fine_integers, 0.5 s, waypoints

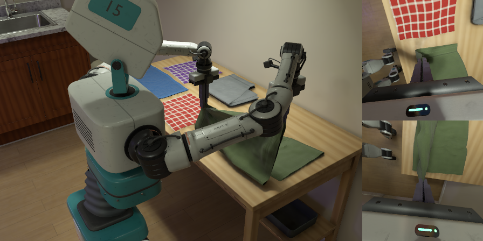R 577 -183 1073, -1 0 -100, 100 2 -1, 2. L 549 254 951, 0 0 -100, 100 2 0, 4. Base. Camera -295 -944 1771, 44 73 -53, 85 -53 -2
57669,-18289,107274,-21936,-22363,108,237,54867,25384,95051,-21999,-22407,22,376,0,0,0

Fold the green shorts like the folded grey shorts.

59313,-18238,107206,-21988,-22407,48,185,55700,25410,95104,-22030,-22430,-52,153,-1,2,1
